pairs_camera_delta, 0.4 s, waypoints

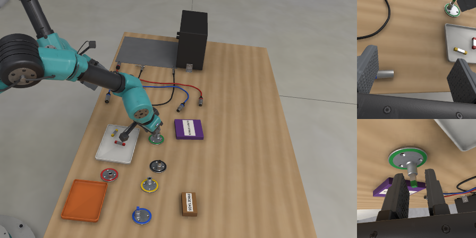R -96 37 1387, 19 45 87, -78 -47 41, 25. L -307 -156 1472, 79 57 22, -18 56 -81, 94. Camera 949, 9 -78 -62

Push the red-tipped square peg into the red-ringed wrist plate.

R: position x=-55 y=-10 z=-25 rotation rx=-9.9 ry=+18.9 rz=+18.8 | L: position x=+0 y=+0 z=+0
